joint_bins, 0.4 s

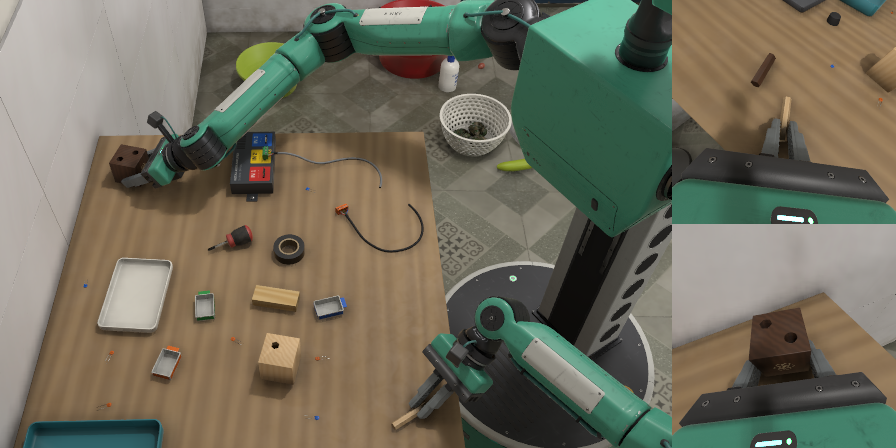R joints 58 57 -73 72 -163 58 87, 746 -632 16, 57 -61 -54, -73 -69 0, 60. L joints 62 43 -90 125 -164 83 89, 550 147 18, 71 1 -70, 2 -100 1, 13. Torso joints 567. Base. Camera 967 547 1174, -34 -54 -77, -85 53 0

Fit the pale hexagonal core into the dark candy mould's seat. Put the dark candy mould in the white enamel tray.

128 129 128 132 127 129 128 115 129 129 129 130 131 128 128 0 128 128 128 128
